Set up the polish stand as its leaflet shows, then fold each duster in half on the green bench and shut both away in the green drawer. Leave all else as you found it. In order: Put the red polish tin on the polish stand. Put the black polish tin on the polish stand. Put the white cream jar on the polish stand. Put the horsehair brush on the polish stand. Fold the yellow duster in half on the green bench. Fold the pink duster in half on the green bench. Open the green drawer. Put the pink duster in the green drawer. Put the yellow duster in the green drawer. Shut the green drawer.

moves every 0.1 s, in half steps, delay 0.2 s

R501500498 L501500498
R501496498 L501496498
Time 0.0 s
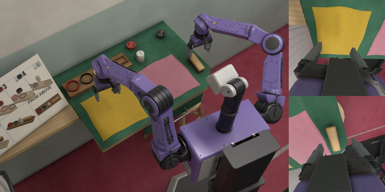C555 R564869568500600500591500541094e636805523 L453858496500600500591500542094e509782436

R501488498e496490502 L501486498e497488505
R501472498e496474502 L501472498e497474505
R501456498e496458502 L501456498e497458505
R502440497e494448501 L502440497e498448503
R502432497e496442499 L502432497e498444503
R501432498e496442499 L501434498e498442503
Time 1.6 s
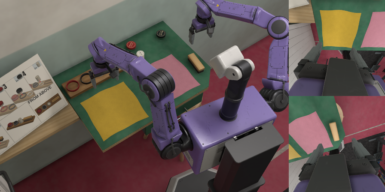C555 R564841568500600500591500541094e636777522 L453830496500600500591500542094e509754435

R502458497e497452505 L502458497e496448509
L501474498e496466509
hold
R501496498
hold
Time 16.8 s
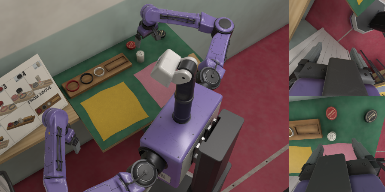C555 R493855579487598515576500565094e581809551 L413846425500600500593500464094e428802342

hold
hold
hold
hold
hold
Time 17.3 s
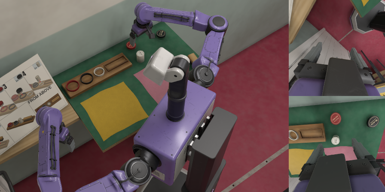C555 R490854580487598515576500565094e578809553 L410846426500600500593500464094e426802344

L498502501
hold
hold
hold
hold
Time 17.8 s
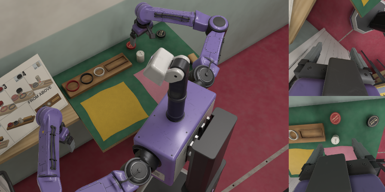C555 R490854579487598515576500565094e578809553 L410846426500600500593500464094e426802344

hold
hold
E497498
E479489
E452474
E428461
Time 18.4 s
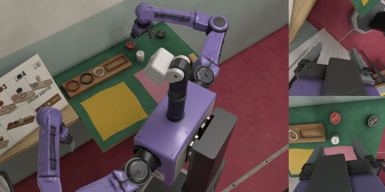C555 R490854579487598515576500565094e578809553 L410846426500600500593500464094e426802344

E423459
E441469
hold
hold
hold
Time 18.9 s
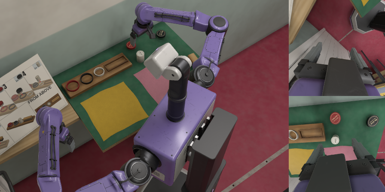C555 R490854579487598515576500565094e578809553 L410847426500600500593500464094e426802344

hold
hold
hold
R494508511
R486520524500500500493
R474536543
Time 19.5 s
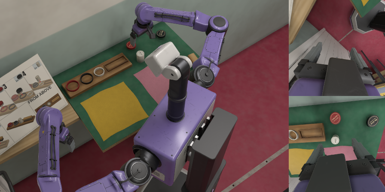C555 R490854580487598515576500565094e578809553 L410846426500600500593500464094e426802344

R462550557500500500495
R458556566
R456558568
R464548558
R471536546
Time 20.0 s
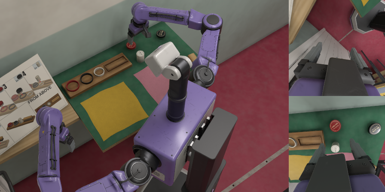C555 R483863589488598514576500565082e570807555 L410847426500600500593500464094e426802344

R482522528
R491512517501502501497
hold
hold
R500500500
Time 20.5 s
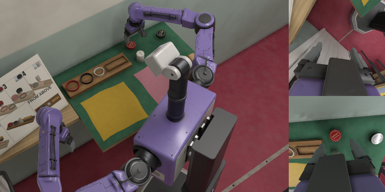C555 R480867595488598515576500565079e564807556 L410847426500600500593500464094e426802344

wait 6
R499500501
hold
hold
hold
R496514498
R492532500
R487554498
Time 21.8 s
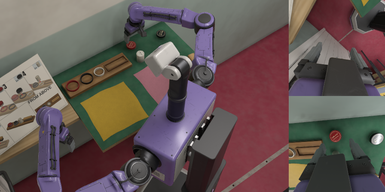C555 R480868596488598515576500565079e564807556 L410847426500600500593500464094e426802344

R484568501
R484570501
R487564504500500503500
R490554504e484520504
R493544504
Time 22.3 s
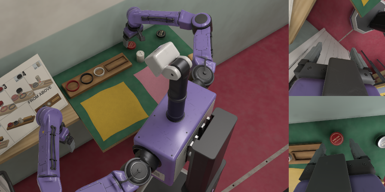C555 R477878596488598515576500565079e560809557 L410847426500600500593500464094e426802344

R497530503
hold
hold
R500502500500500500460
R500500500500500500460
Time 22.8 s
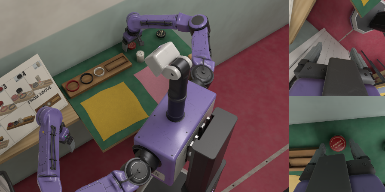C555 R476885596487598515576501565079e559811557 L410847426500600500593500464094e426802344

R500500500500500500460
R499500499500500500490
R500500500500500500490
R500500500500500500490
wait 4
R500478500
R499450499
R495412494
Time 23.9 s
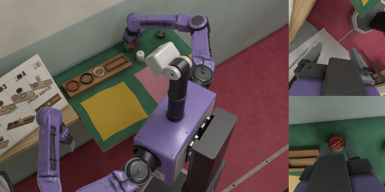C555 R476885596487598515576501565052e559811557 L410847426500600500593500464094e426802344

R486386485
R465382462
R440396438501502499500e463466499
R417430413501504499500
R401460396
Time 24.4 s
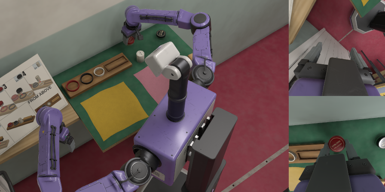C555 R473868594486598515576501564052e558805557 L410846426500600500593500464094e426802344

R394484388500504500500
R390494384500504500500e406474487
R390498384500504500500e399482482
R390498384500504500500
R390500384499504501500
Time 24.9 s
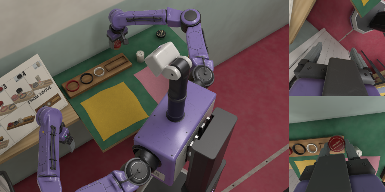C555 R454861574488598516578500562052e542800555 L410847426500600500593500464094e426802344

R388500383499504501500e388486459
R388502383500504500500e387488449
R388502383500504500500e382496440
R388506383e385502432
R390510384501504501500e388508424
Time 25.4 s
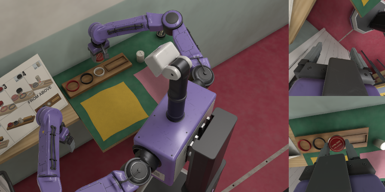C555 R433862552489598516580500560052e520797547 L410847426500600500593500464094e426802344

R392512387500504503500e393514417
R398514393e399520411
R413512409500502503500
R433510428
R459506456501502501500
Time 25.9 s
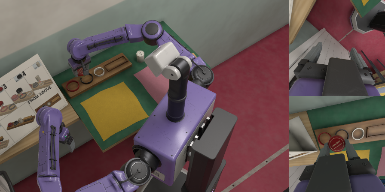C555 R413864531489598516582499558052e500800531 L409847426500600500593500464094e426802344

hold
hold
hold
hold
hold
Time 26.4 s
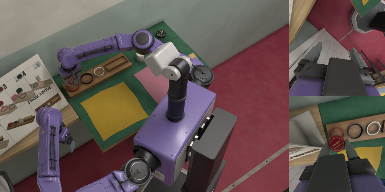C555 R406865524489598517582500557052e495801526 L410847426500600500593500464094e426802344

R495518507
R491536514
R488552519
R487556518
R490552515
R493544510
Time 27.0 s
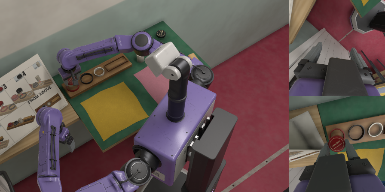C555 R405870526489598517582499557052e493805524 L410847426500600500593500464094e426802344

R497538506e496528498
R499534501
R501526501
hold
hold
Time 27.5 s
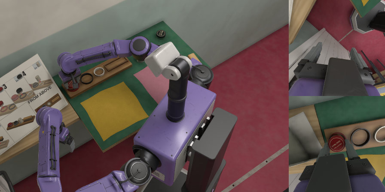C555 R404878527489598517582499557052e492809523 L410847426500600500593500464094e426802344

hold
hold
R499500499500500500517
hold
R500500500
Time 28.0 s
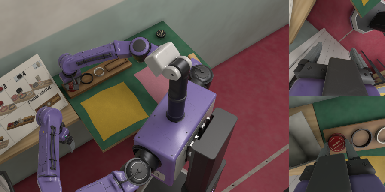C555 R404880527489598517582500557064e492810523 L410847426500600500593500464094e426802344

hold
R501488501
R500466500
R503434503
R508402506
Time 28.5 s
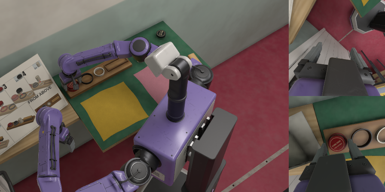C555 R404878527489598517582500557069e492809523 L410847426500600500593500464094e426802344

R528390521e534442534
R558400542e560442562
R585428565
R609460582
R620486591499500499503e615474595
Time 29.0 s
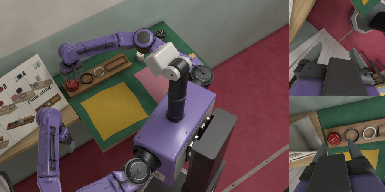C555 R410861532488598517582500557069e499799531 L409847425500600500593500464094e426802344

R627500593e621488589
R627506592e626498580
R627508592e626504568
R627508592e625510558
R628508594e627512549
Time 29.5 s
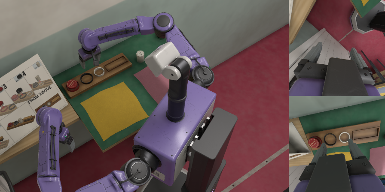C555 R432859549488598517582500557072e522796548 L410847426500600500593500464094e426802344

R628508594499500499500e627518540
R627508595499500499503e625526532
R627508595
R627508595
R628508594
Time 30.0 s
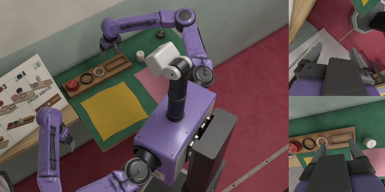C555 R456860567488598516582500557075e546799555 L410847426500600500593500464094e426802344

R627508593
R627510593
R625514594499502499503
R625516594
R625518594
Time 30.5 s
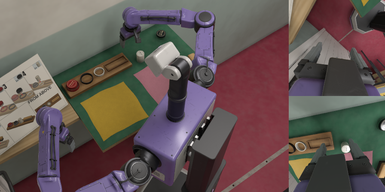C555 R480862585488598516582500557078e568805555 L410847426500600500593500464094e426802344

R624518592
R625520591
R623520591
R620522588
R606520579
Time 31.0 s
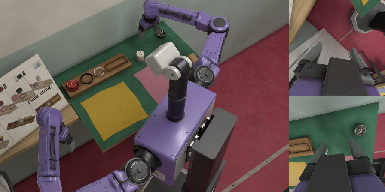C555 R503865603489598516582501557078e582812552 L410847426500600500593500464094e426802344

R585516563
R559512543
R533506524
hold
hold
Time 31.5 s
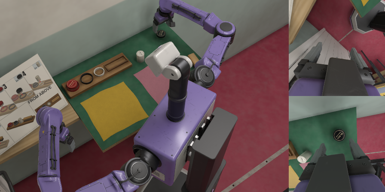C555 R519868614489598516582500557078e587815549 L410846426500600500593500464094e426802344

hold
hold
R500514503
R498532504
R495552507
R495566510501500501500
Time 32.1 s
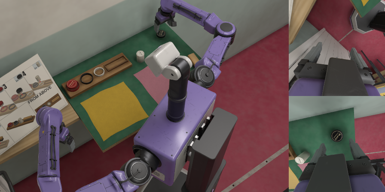C555 R519870615489598516582500557078e587815549 L410846426500600500593500464094e426802344

R494566511
R494560508
R495550507
R495542507
hold
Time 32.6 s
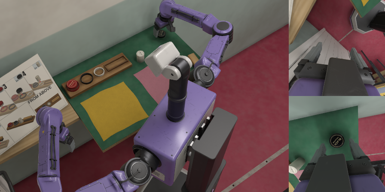C555 R518881617489598516582500557078e585814550 L410846426500600500593500464094e426802344

R497516503
hold
R500502500500500500460
R501500499500500500460
R500500500500500500460
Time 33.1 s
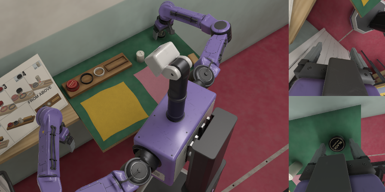C555 R518885617488598516582500557069e583814551 L410847426500600500593500464094e426802344

R500500500500500500490
R500500500500500500490
R500500500500500500490
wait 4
R500480500
R500456500
R496420496
R489394491
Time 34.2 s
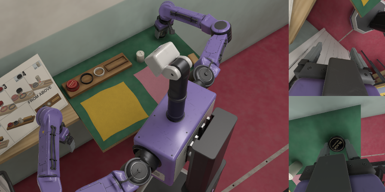C555 R518883617488598516582500557052e584814551 L410847426500600500593500464094e426802344

R470384473
R447392454
R422422433
R401452417
R390476408e460480518
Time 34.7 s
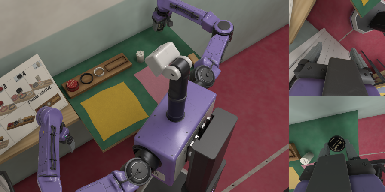C555 R512864612488598517582500557052e584812551 L410846426500600500593500464094e426802344

R386490404
R388498402
R386500401
R386500401
R386500401
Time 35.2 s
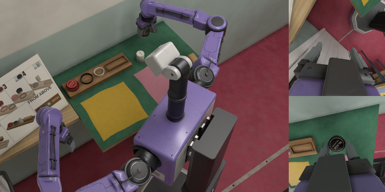C555 R491861594489598517582500557052e575808554 L410846426500600500593500464094e426802344

R385500402e410470512
R385500402e405474509
R386500404500500500500
R388500402
R388500402
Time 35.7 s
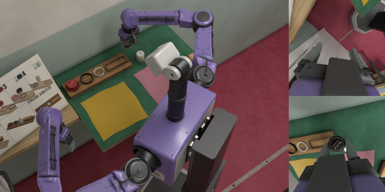C555 R469862576489598517582500557052e558802556 L410846426500600500593500464094e426802344

R386502401e387476484
R386504401e383482477
R385506402e382488470
R385508402e380490462
R386508404e381496455
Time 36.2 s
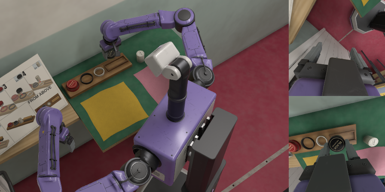C555 R447862558489598516583499556052e536797553 L410847426500600500593500464094e426802344

R390510405
R397512410
R414510425
R434508444
R459504467
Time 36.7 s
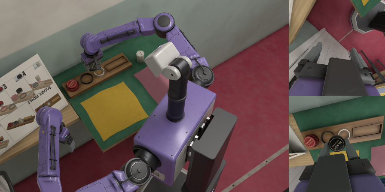C555 R427864540490598516583499557052e515797544 L409847426500600500593500464094e426802344

R479500484
hold
hold
hold
hold
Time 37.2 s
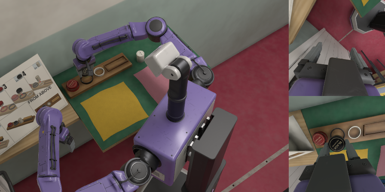C555 R422865536489598516582500557052e510797540 L410847426500600500593500464094e426802344

R497518506e494520503
R495538513
R494554517
R494556517
R495552510
R497544506
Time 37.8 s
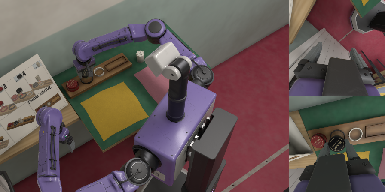C555 R421871538489598516582500557052e508801540 L410847426500600500593500464094e426802344

R499538501
R501534501
R501524501
hold
R500506500
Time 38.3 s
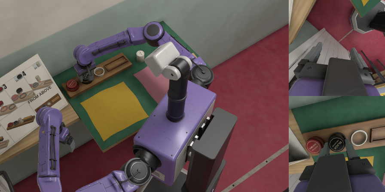C555 R421879539489598516582500557052e507804540 L410846426500600500593500464094e426802344

hold
hold
R500500500500500500517
hold
hold
hold
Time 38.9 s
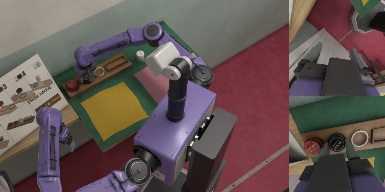C555 R420880539489598516582500557069e507805540 L410847426500600500593500464094e426802344

R500496500
R500476500
R500450500e507480502
R507414502e517466506
R519390509e531454512
R553394525e561450531
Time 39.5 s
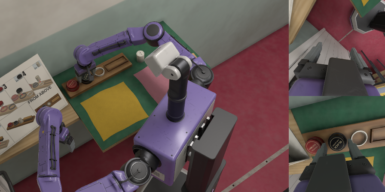C555 R420876539489598516582500557069e508802540 L409847426500600500593500464094e426802344

R588416542e589454546
R617454555e617470558
R635482563e632488560
R643500566e639504556
R646508569e645516548
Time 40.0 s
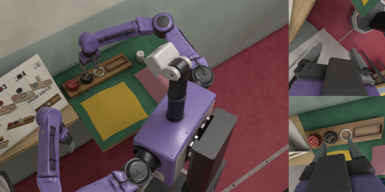C555 R433860545488598517582500557069e524795548 L409847426500600500593500464094e426802344

R647510568e647526538
R647510568
R647510568
R647510568
R645510565
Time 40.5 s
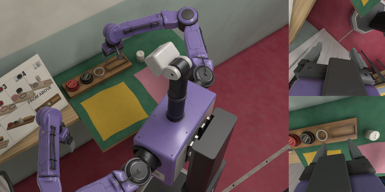C555 R460860558488598517582501557069e553799556 L410847426500600500593500464094e426802344

R636508562
R616506551
R589506540
R557504526
R529504514500500497500
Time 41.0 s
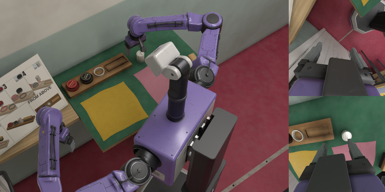C555 R485861569488598516582501557069e577808553 L410846426500600500593500464094e426802344

hold
R504500502
hold
hold
hold
